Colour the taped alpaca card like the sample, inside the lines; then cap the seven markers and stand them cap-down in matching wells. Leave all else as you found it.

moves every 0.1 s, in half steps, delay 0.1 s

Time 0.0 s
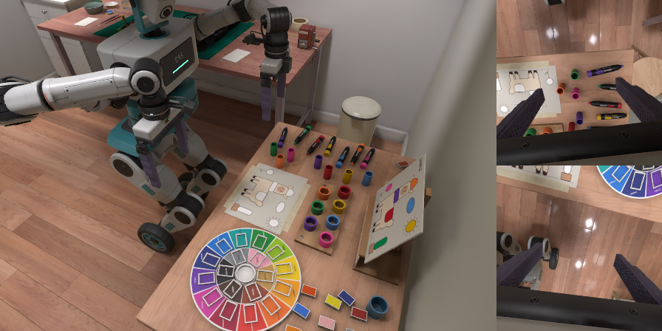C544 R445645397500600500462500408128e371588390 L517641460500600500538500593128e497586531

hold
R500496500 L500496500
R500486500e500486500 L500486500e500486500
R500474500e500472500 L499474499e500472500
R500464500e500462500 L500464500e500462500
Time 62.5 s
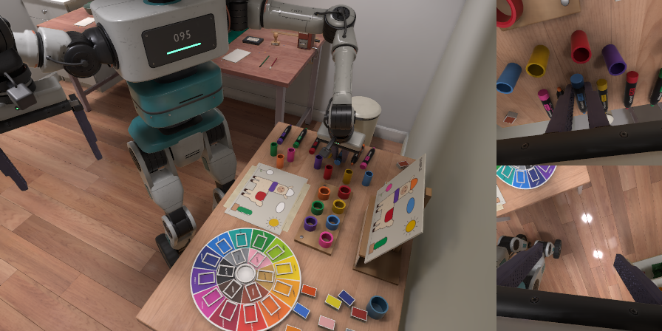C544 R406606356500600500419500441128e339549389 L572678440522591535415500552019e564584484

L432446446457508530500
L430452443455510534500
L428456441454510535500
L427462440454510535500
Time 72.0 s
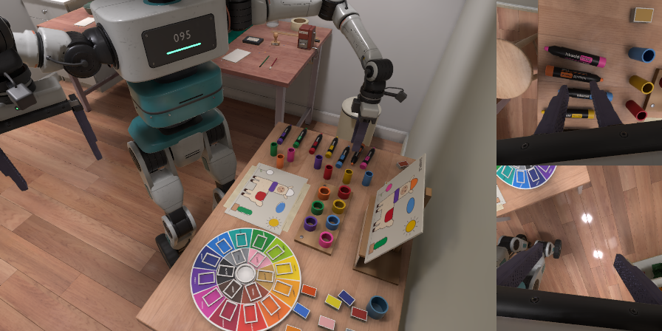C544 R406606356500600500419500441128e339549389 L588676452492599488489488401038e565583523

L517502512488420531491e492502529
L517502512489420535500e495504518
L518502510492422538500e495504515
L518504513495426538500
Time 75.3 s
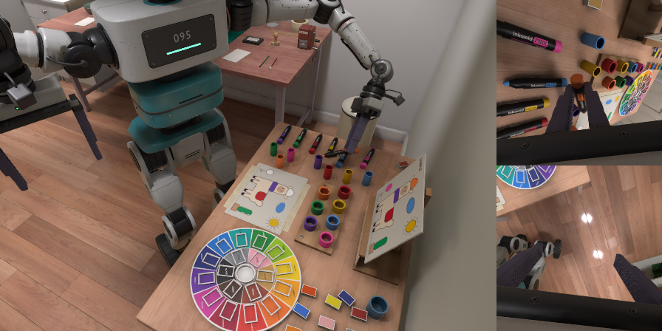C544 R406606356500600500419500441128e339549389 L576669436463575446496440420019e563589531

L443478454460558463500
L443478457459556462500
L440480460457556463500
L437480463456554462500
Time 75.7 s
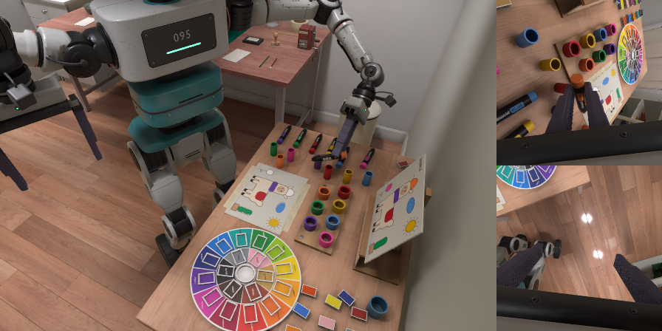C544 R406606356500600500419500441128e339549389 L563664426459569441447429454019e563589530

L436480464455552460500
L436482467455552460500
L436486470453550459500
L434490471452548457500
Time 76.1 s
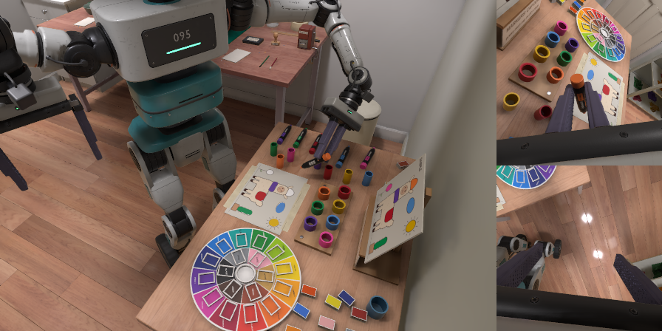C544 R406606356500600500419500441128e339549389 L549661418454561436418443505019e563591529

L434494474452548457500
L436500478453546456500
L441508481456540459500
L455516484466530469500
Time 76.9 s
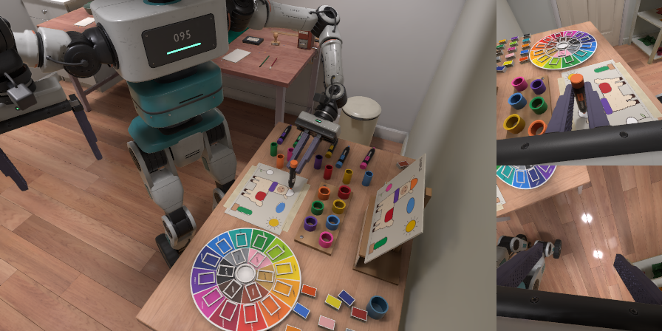C544 R406606356500600500419500441128e339549389 L529663411448550431420500560019e562599526

hold
hold
L500510500
L499516499
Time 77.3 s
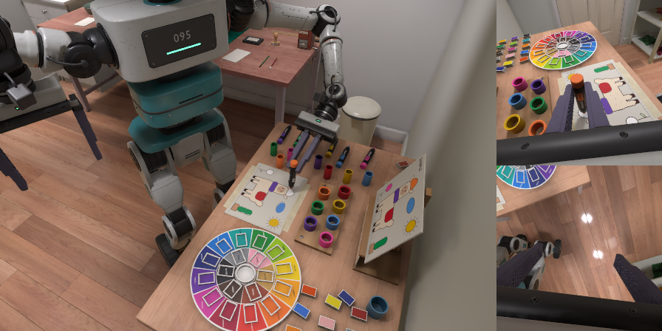C544 R406606356500600500419500441128e339549389 L529663411448550431420500560019e563599526

L500514500499500499500
L500512500
L495508494
L489504488
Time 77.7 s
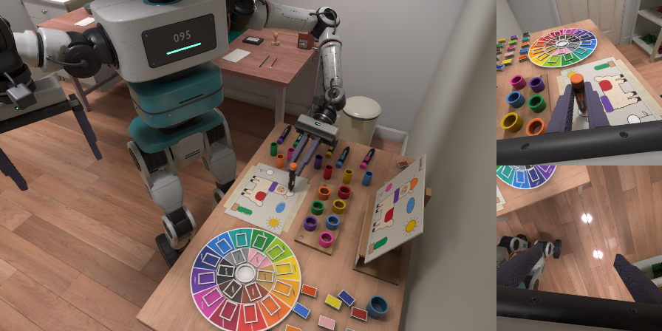C544 R406606356500600500419500441128e339549389 L529666411448550431420501560019e562600525

L492504486
L498504486
L507504496
L514504509
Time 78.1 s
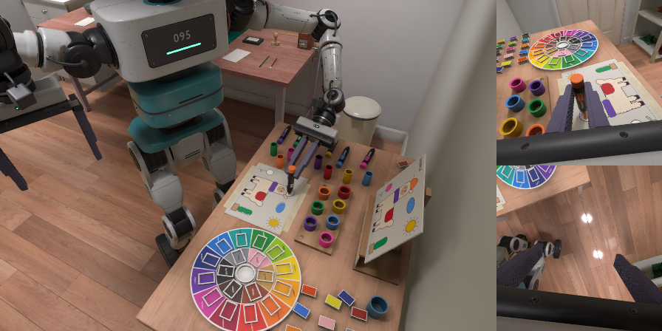C544 R406606356500600500419500441128e339549389 L528666408448550431420500561019e563601523

L512504516501500499500
L505504517
L498504521
L492504521
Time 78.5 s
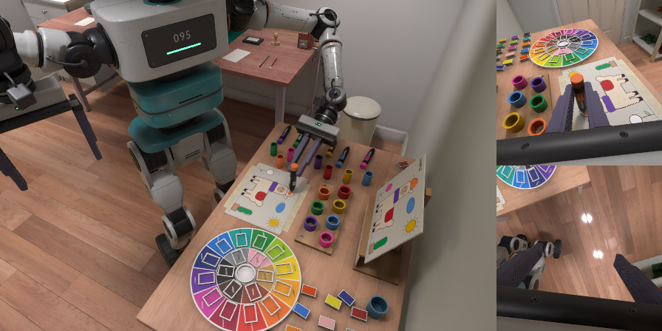C544 R406606356500600500419500441128e339549389 L530666411448550431420501560019e562601525

L491504508
L489504494
L488504487
L491504484
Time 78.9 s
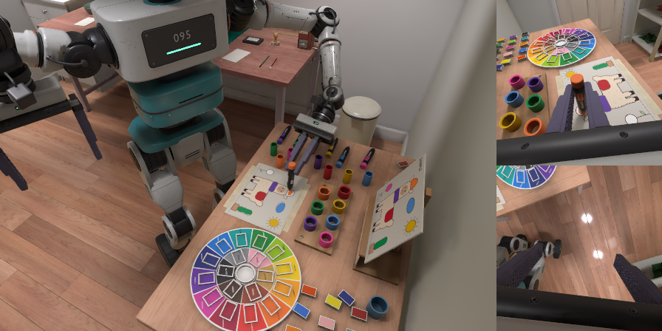C544 R406606356500600500419500441128e339549389 L528666411448550431420501560019e562600526

L493504487
L495504489
L493504487
L493504487
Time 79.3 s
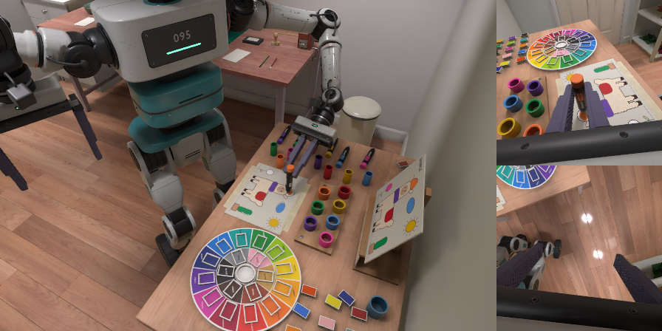C544 R406606356500600500419500441128e339549389 L526666408448550431420501561019e563601524

L507504490
L521504496
L523504504
L517504509
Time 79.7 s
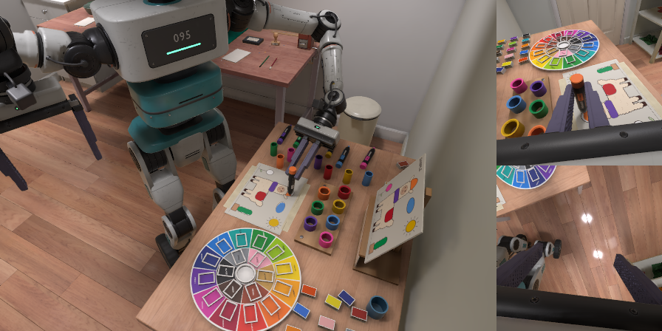C544 R406606356500600500419500441128e339549389 L529666407447550431421500561019e563602522

L512504513
L508504517
L502504520
L495504521
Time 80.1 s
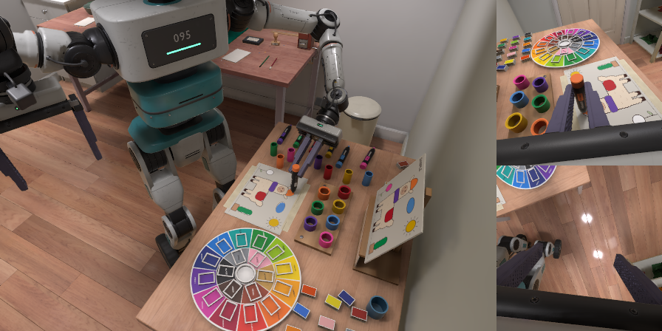C544 R406606356500600500419500441128e339549389 L531666410448550430420501560019e563601524

L488504519
L484502515
L487498498
L492492483503500503500
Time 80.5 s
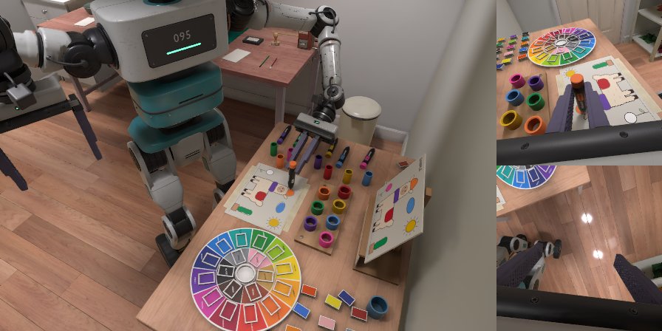C544 R406606356500600500419500441128e339549389 L528666413448550431420501560019e562600527

L506482486510492510500
L524474502519482518500
L546472514532470528500
L560478520543460540500
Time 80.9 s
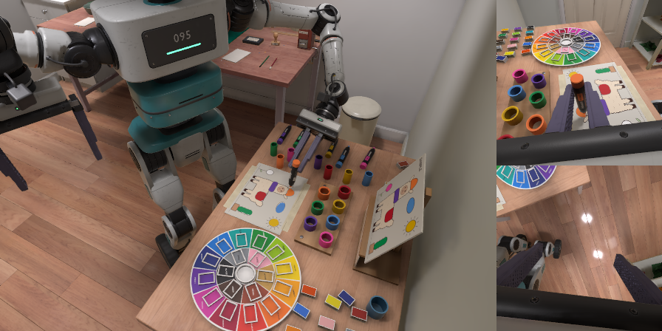C544 R406606356500600500419500441128e339549389 L532662411450553432416486552019e563598526

L569486523548454545500
L569494526548450545500e501470510
L570500530547448544500
L570504533547446544500
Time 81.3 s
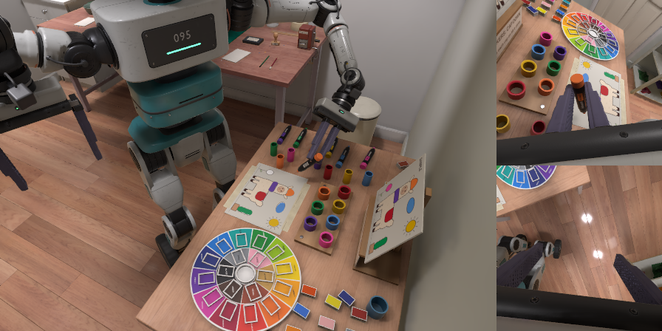C544 R406606356500600500419500441128e339549389 L547659417455560434416446508019e563591529

L568512537547446544500
L565514537544444541500
L564518539543442540500
L562522543543442540500
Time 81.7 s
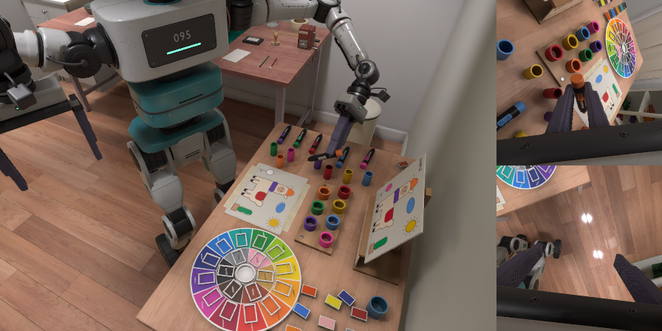C544 R406606356500600500419500441128e339549389 L561661425460568439446429456019e563588531

L561524544541440541500
L558526547540438539500
L557528548538436538500
L552532550537436537500
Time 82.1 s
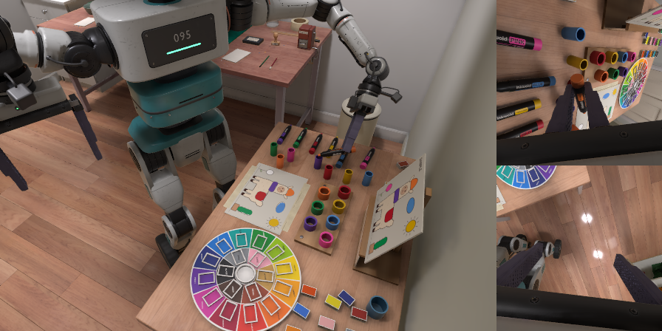C544 R406606356500600500419500441128e339549389 L575667435466575444497439421019e562587533

L549534550536436535500
L548536551537434534500
L547536550536432532500
L541538547532434531500
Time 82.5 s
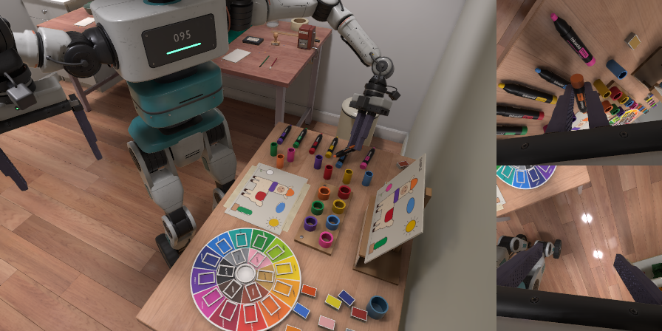C544 R406606356500600500419500441128e339549389 L586674447471581449551469420019e562587533

L535542544529438528500e506498489
L530542535525446523500
L522532523518460516500
L512526516511476509500
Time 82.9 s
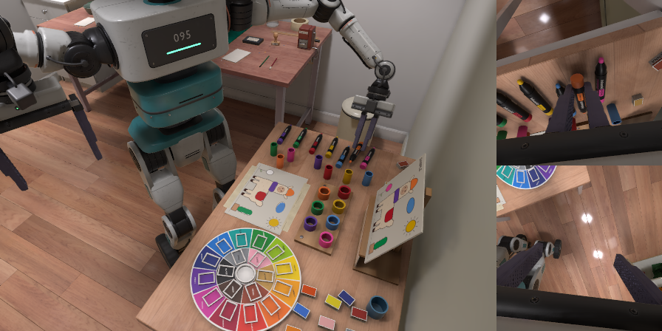C544 R406606356500600500419500441128e339549389 L593683455476586455585496447019e563588532

L505514506504490504500
hold
hold
hold
L501498504500504500500
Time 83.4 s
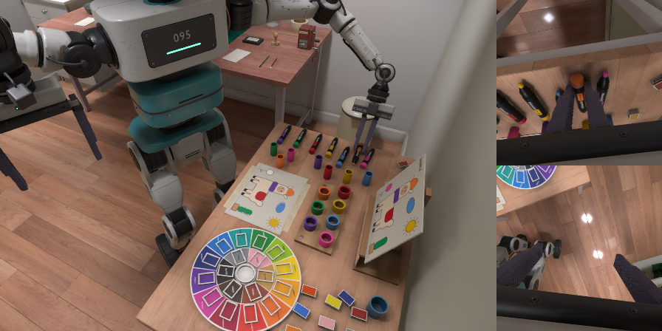C544 R406606356500600500419500441128e339549389 L594686457476587456589500454019e563588530

L503494509500508500500
L504496513500514500500
L505500514500516500500
L504504510500510500500
